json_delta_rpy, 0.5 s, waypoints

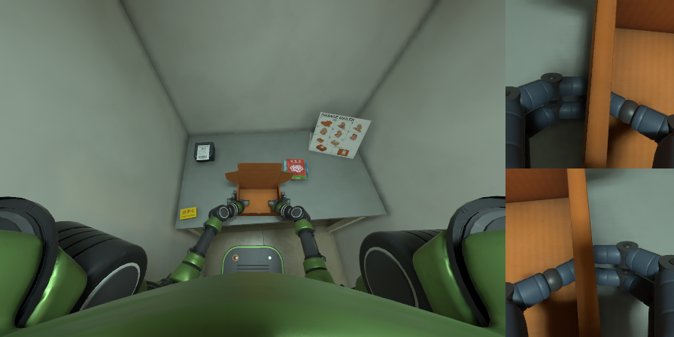R 431 -154 797, 62 -5 -78, -2 -100 5, 4, tips 0 -12 128, 12 8 129, -12 8 130. L 431 86 796, 59 2 -81, 1 -100 -2, 6, tips 0 14 128, 12 -9 130, -12 -8 128. Base. Head 0 60. Camera 97 0 1744, 50 0 -87, 0 -100 0

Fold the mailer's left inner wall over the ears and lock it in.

{"right": {"position": {"x": 0.8, "y": 1.0, "z": -2.3}, "rotation": {"roll": 0.1, "pitch": -1.0, "yaw": 0.2}, "grip": 0.00, "thumb": {"thumb_x": 0.0, "thumb_y": 14.9, "thumb_z": -10.0}, "index": {"index_x": 0.0, "index_y": -11.4, "index_z": -6.4}, "middle": {"middle_x": 0.0, "middle_y": -12.0, "middle_z": -6.9}}, "left": {"position": {"x": -0.7, "y": -0.2, "z": -10.8}, "rotation": {"roll": 1.8, "pitch": -4.9, "yaw": 1.5}, "grip": 0.02, "thumb": {"thumb_x": 0.0, "thumb_y": -1.4, "thumb_z": -1.0}, "index": {"index_x": 0.0, "index_y": 2.0, "index_z": -1.4}, "middle": {"middle_x": 0.0, "middle_y": 1.0, "middle_z": 1.2}}, "base": {"forward": 0.0, "left": -0.5, "turn_left": 0.0}, "head": {"pan": -0.4, "tilt": -0.2}}
